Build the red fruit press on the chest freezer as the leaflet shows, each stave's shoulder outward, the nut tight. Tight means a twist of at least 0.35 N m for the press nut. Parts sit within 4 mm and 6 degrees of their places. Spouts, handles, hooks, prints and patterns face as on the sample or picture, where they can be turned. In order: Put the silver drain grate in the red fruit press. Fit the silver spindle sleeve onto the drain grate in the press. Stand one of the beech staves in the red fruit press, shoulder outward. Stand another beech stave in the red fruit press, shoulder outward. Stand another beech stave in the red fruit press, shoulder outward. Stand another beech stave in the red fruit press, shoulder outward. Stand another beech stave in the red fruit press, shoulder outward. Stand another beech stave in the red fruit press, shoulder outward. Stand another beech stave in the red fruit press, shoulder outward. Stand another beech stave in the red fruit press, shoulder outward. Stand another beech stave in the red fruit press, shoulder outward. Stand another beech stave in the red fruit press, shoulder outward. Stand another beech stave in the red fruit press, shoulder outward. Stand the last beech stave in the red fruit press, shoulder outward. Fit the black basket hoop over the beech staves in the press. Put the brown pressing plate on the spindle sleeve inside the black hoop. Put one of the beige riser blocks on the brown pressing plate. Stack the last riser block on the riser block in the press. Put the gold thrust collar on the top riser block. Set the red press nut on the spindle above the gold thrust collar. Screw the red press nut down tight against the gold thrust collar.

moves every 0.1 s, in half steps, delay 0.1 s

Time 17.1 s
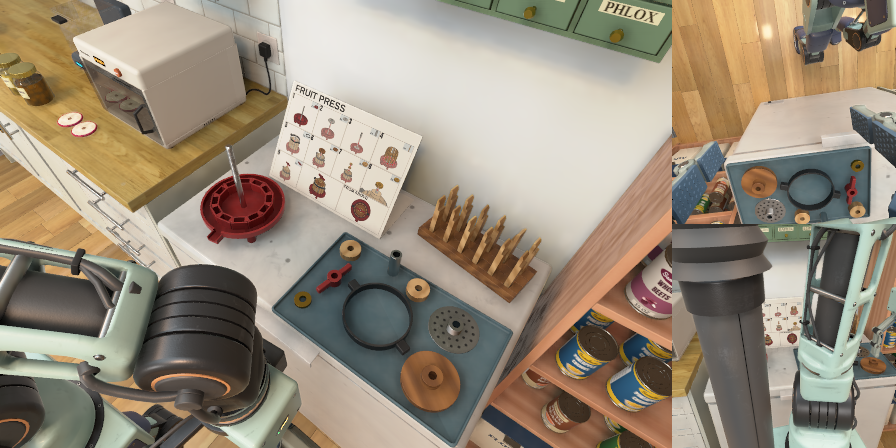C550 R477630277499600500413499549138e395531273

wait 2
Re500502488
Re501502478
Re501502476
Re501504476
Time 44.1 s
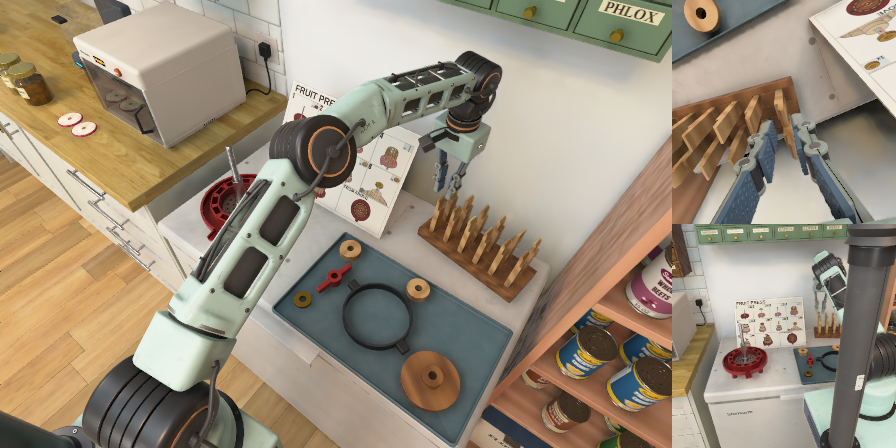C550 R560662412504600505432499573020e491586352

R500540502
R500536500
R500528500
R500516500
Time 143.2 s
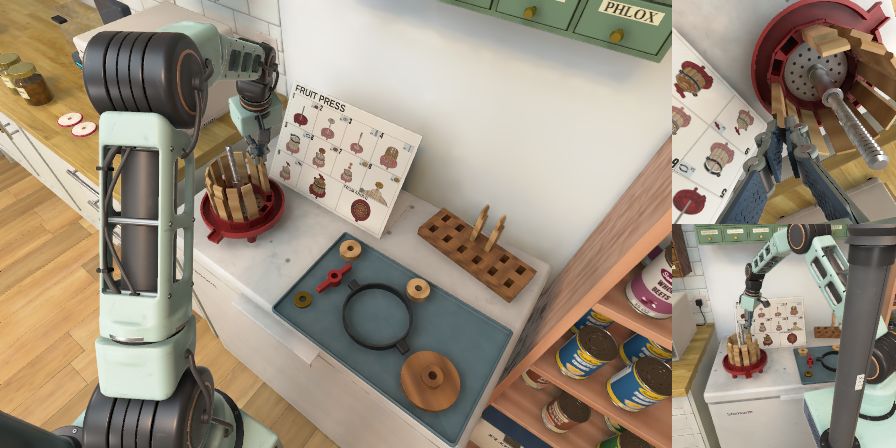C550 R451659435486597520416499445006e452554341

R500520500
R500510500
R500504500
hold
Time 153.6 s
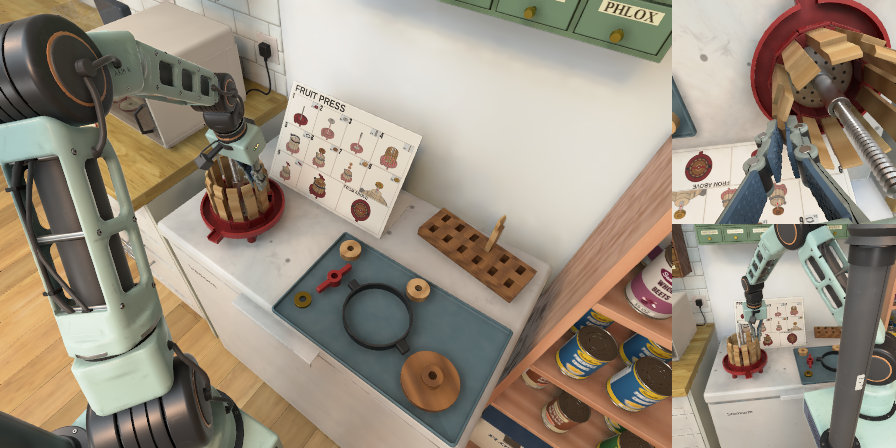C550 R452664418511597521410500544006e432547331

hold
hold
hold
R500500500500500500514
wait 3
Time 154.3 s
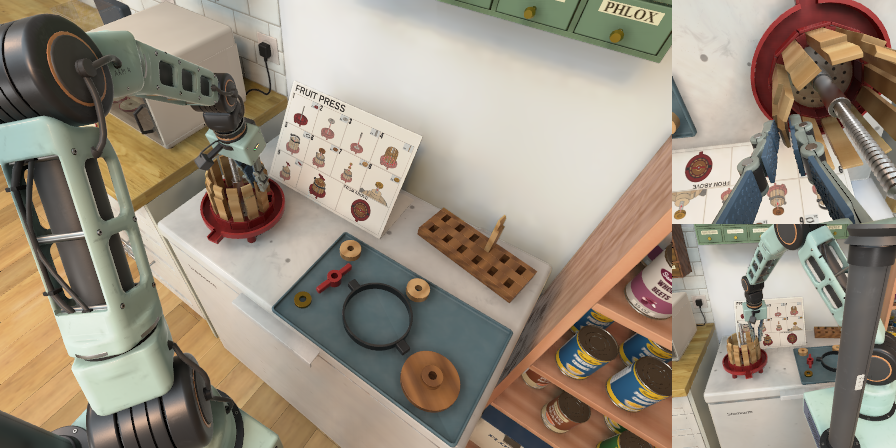C550 R452664417511597521410500544020e432547330

R500496502
R500484500
R500470500
R500460500
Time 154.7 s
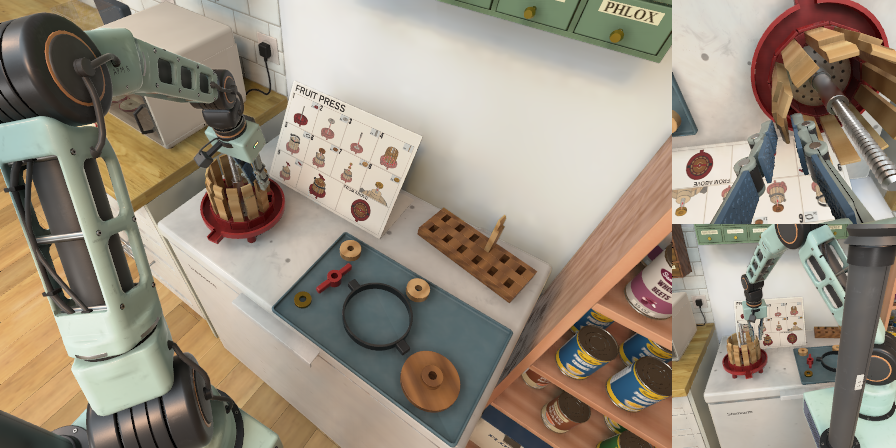C550 R452662418511597521410500544021e432547330

R511460498
R536470495500502500500
R565482491
R595492487500504500500
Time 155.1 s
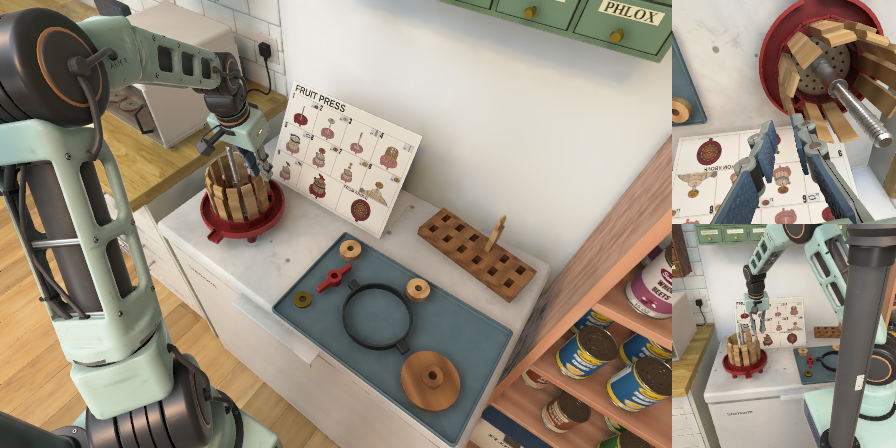C550 R457654417511597521411500545021e434544326

R611498484500506500500
R620504484500508500500
R624506483500510500500
R622506484500510500500
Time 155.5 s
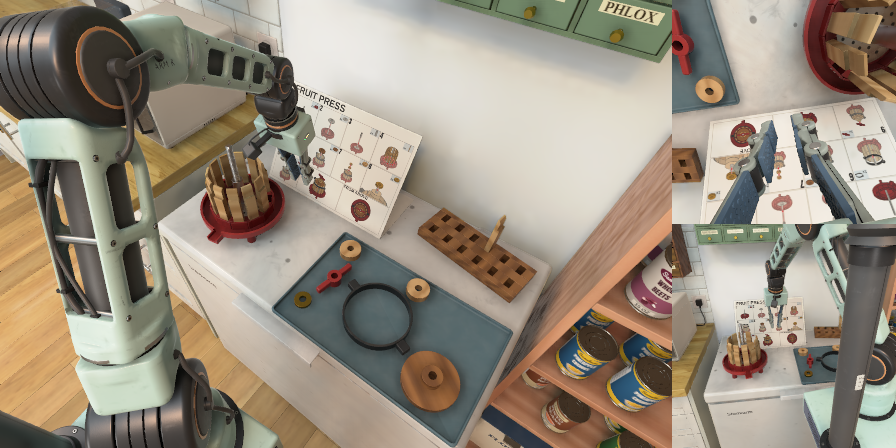C550 R481654413511597521413499549021e444543327

R624506483500510500500
R622506484500510500500
R620508484500510498500e544520523
R622506484500508498500e546522526
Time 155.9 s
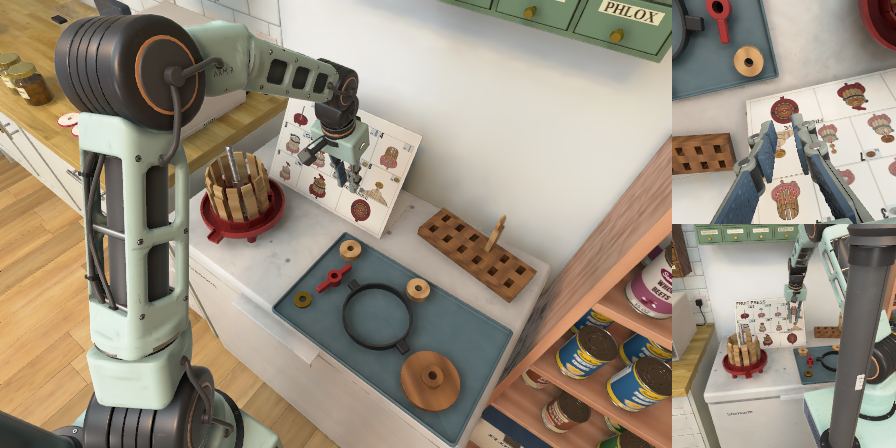C550 R511656409512597520418499557021e457547331

R624506483500508498500
R624506483500510500500
R620506484500510500500
R620506484500510498500
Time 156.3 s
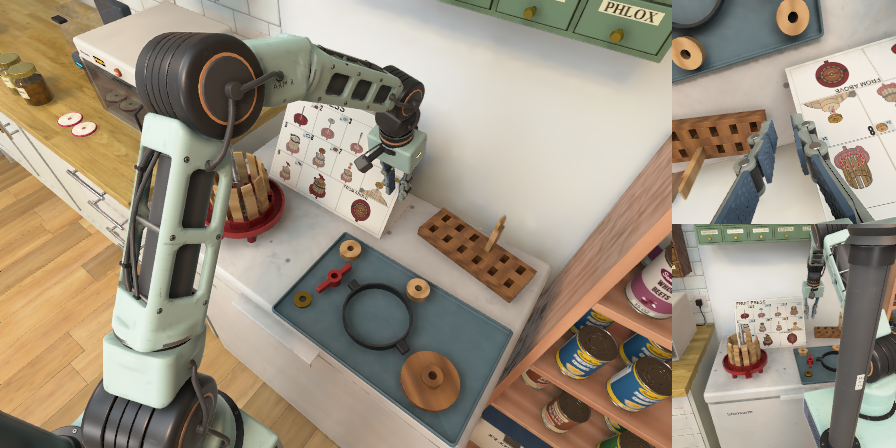C550 R534657405513597519421499561021e467551335

R622506484500510498500
R620506484500510498500
R622506482500510498500
R624508483500510498500
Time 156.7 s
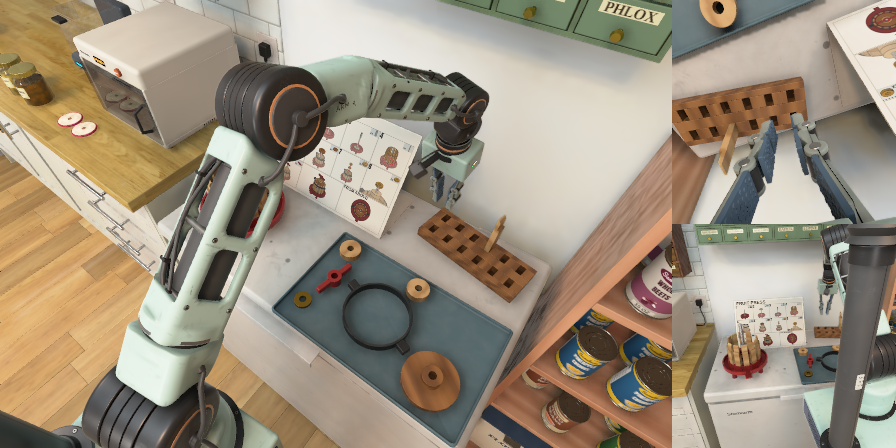C550 R561658401515597517426499567021e482560339

R620508484500508498500
R607506487502508498500
R588502490502508498500
R557502493
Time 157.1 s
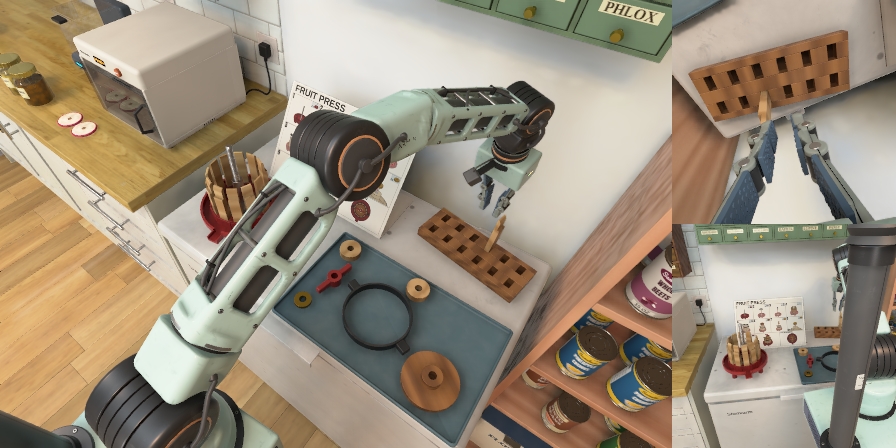C550 R585659397516597517430499572021e500575339

R533502497500502498500
R515500499
R504498501
hold
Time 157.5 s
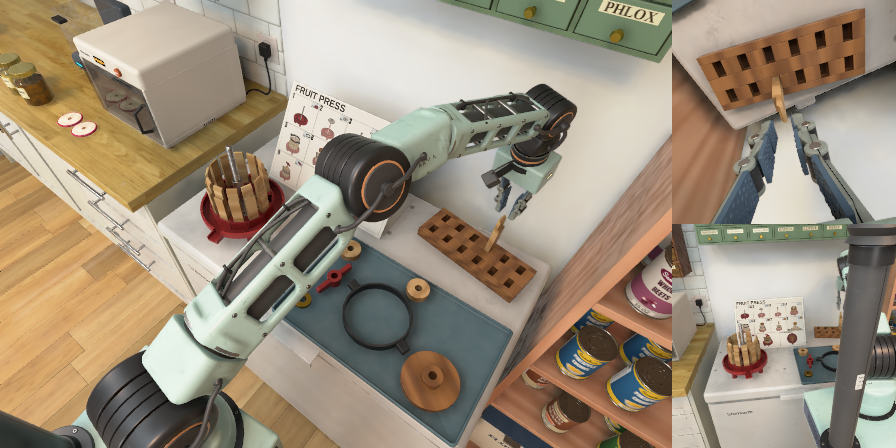C550 R592660396517597516431499573021e507583338

hold
R500514500
R498528500
R498536500
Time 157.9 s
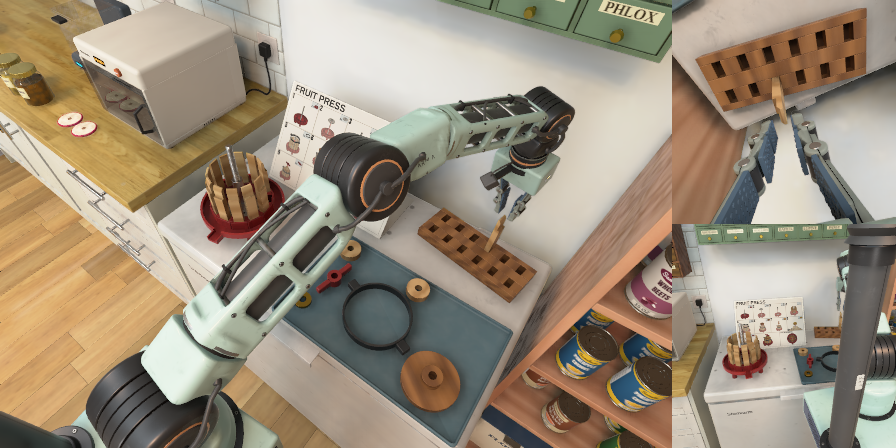C550 R592662396517597517431499573021e506583338

R500538500
R500536500
R500530500
R500516500
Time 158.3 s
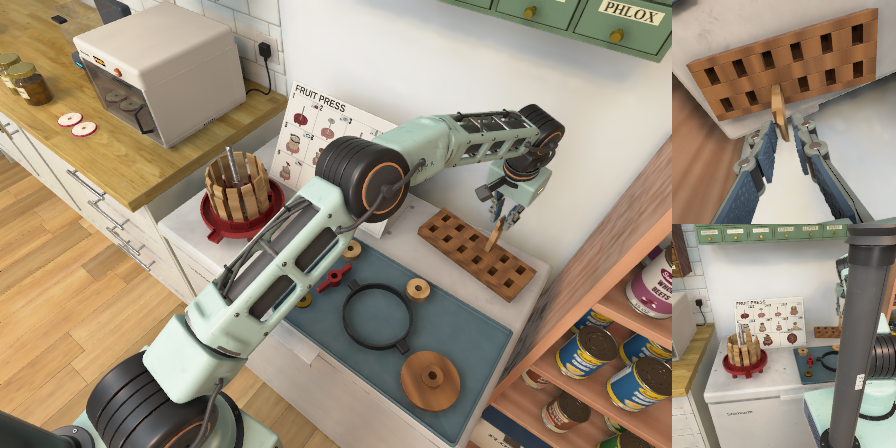C550 R592670396517597517431499573021e507585339

hold
hold
R500500500502500500479
hold
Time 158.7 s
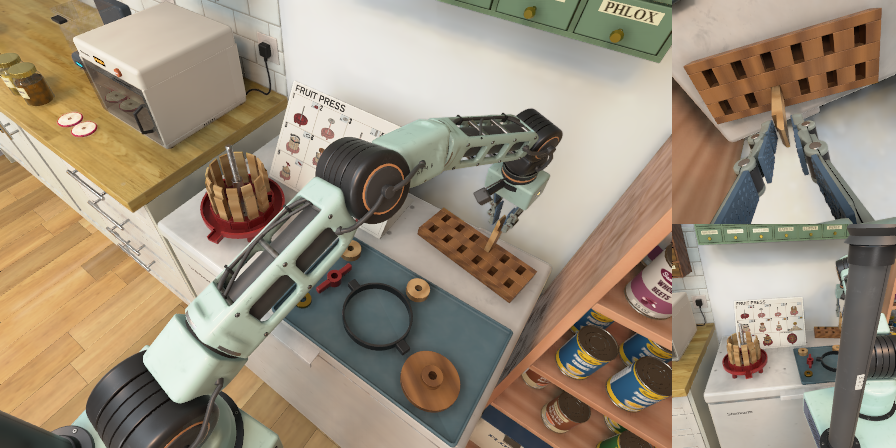C550 R592671397517597517431499573021e507585339

hold
hold
hold
hold
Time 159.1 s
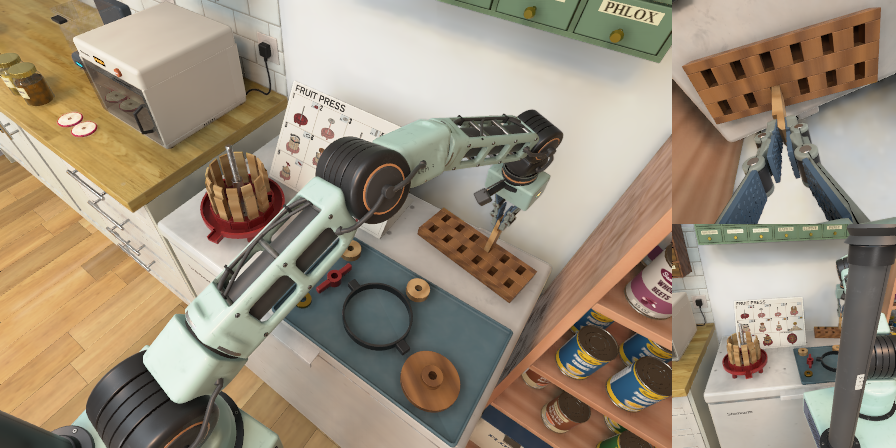C550 R592671397517597517431499573007e507585339

hold
hold
R500486500
R498472500
R496462499
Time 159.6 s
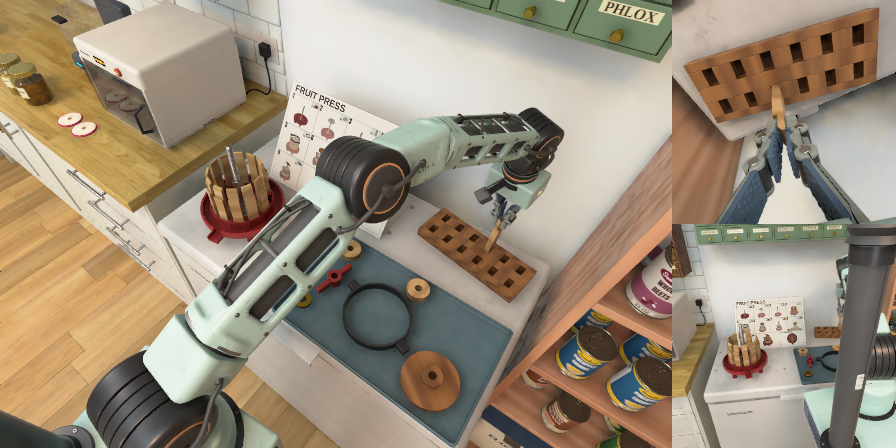C550 R592669396517597517431499573006e507584339

R488460500e481478502
R461466502500498500500
R432474502498494500500
R404482501498490500500
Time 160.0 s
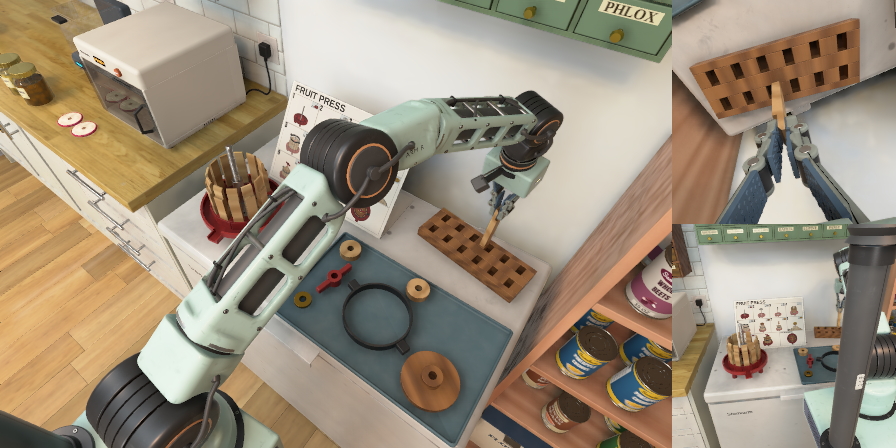C550 R586661397517597518430499572006e502578339

R387486501500484500500
R378490506498480500500
R380492508498478502500
R379494512497478504500
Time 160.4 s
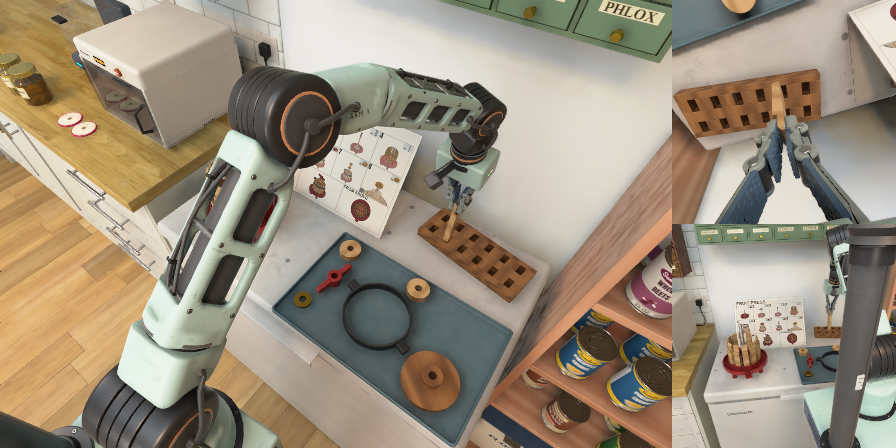C550 R561658398516597520422500562006e485561337

R380492516498478502500
R383492523498478502500
R380494526500476502500
R382494529500476502500
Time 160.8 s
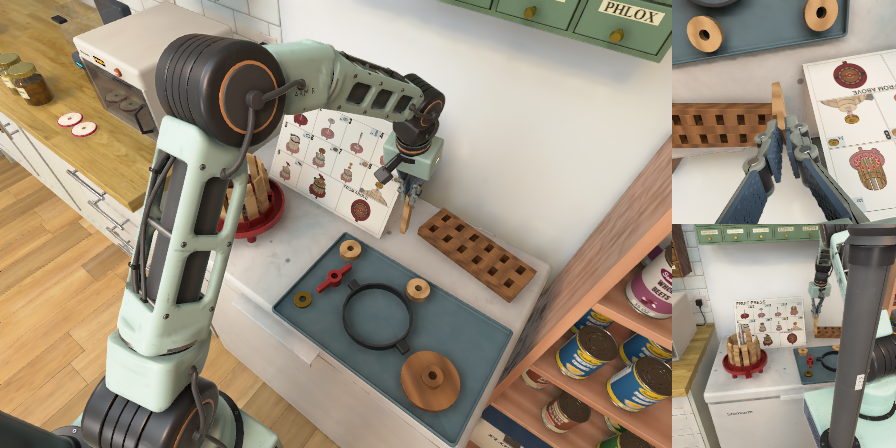C550 R535657403512597521412500548006e472551333

R383492531500478502500
R385492533498478502500
R385492533500476500500e454490495
R385492532500476500500
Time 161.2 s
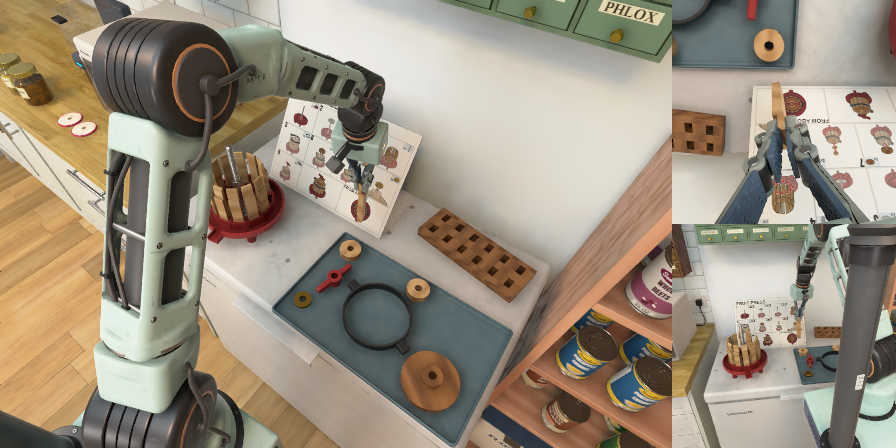C550 R509655410507597522405500532006e462546329

R385490532500478502500
R385492532500478502500
R385494533500476502500
R383492533500476500500
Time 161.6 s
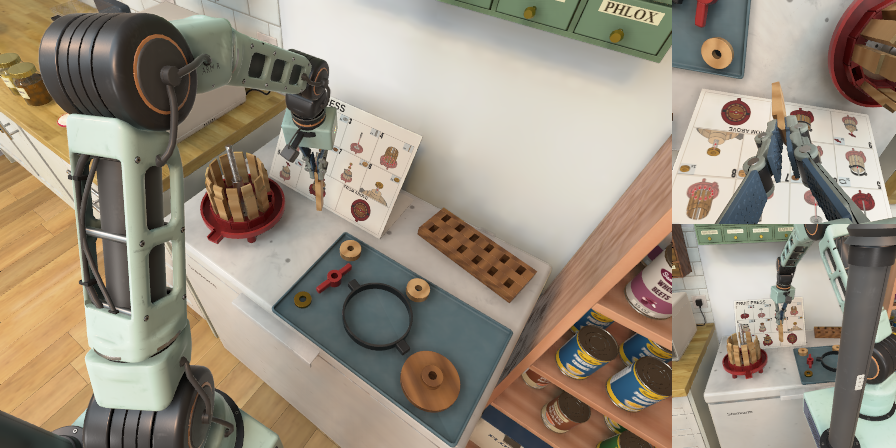C550 R484653417503597523401500515006e453545329

R385494532500478500500
R398498528500480500500
R411504525500482502500
R437508518502488502500
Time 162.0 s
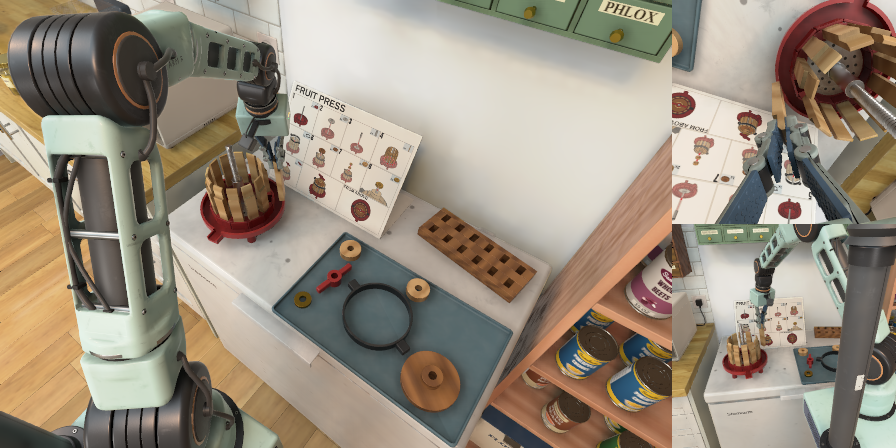C550 R460653424500597523400500498006e446545330

R465510509502492502500
R487506503
R498502502
hold
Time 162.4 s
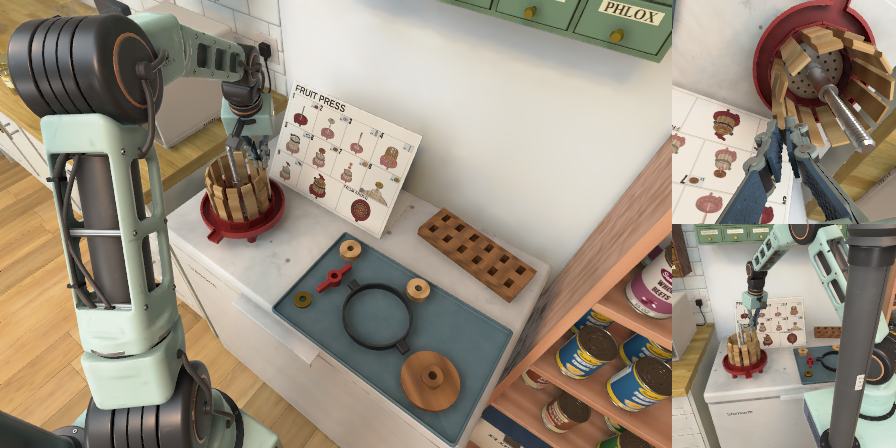C550 R453654426498597524400499493006e444547332

hold
R500510500
R500520500
R502522500502502500500
R500520500
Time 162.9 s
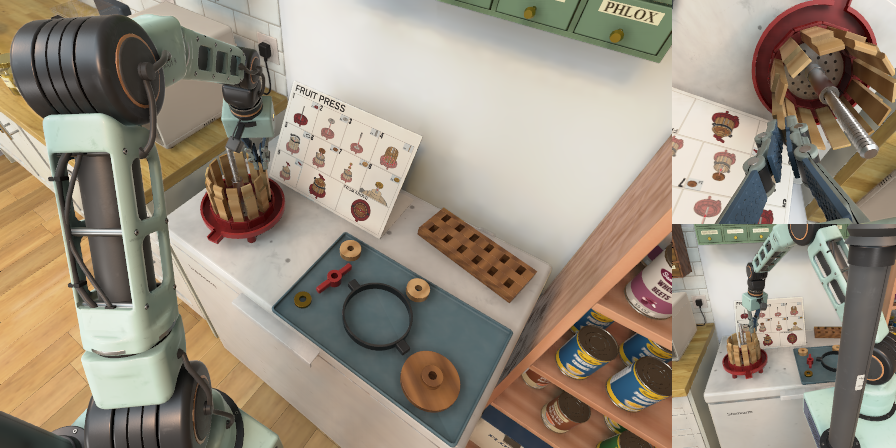C550 R453656426498597524400499493006e445547333

R500520500
R500524500
R500524500
R500522500
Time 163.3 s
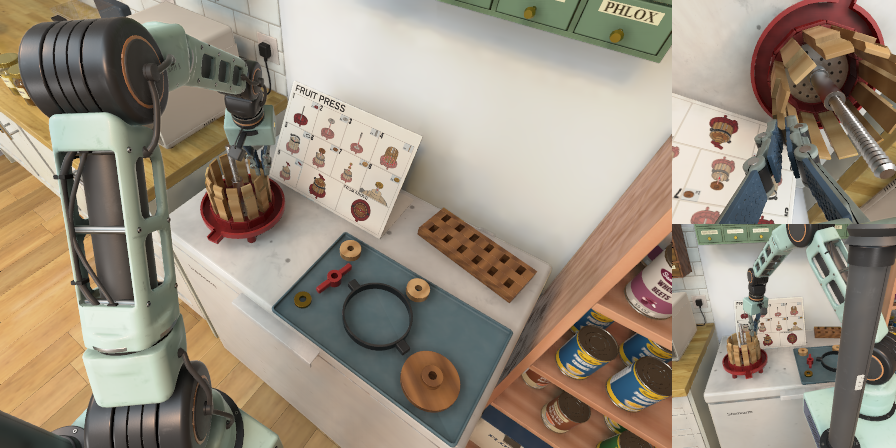C550 R453661426498597524400499494006e445548334

R500512500
hold
R500502500
hold
R500502500500500500514
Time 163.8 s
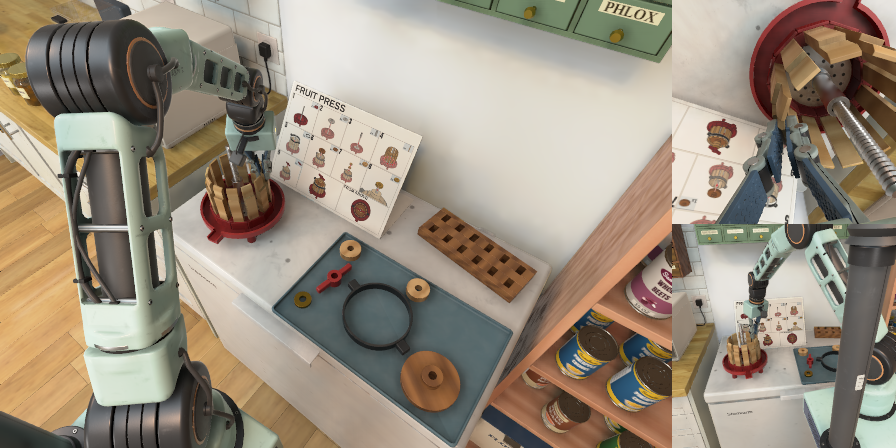C550 R453664426498597525400499494006e445549335

hold
hold
hold
R500496500
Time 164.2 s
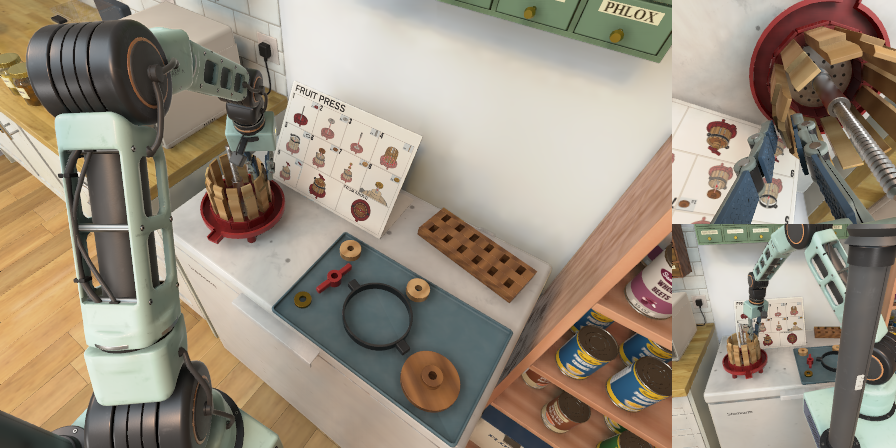C550 R453664426498597524400499494021e445549335

R500486500
R500470500
R502454498
R506446493498502500500
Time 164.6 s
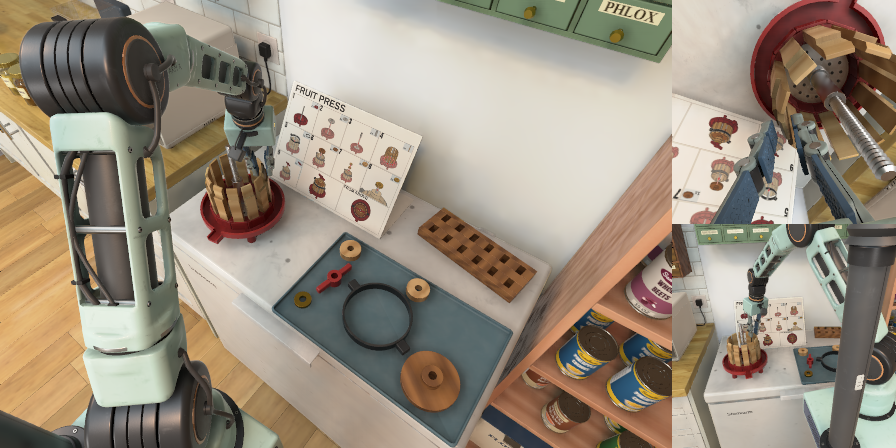C550 R453660426498597525400499494021e445548334

R521456476498506500500
R540476455498514500500
R558500438498532500500e497478463
R568516426496550501500e492482468
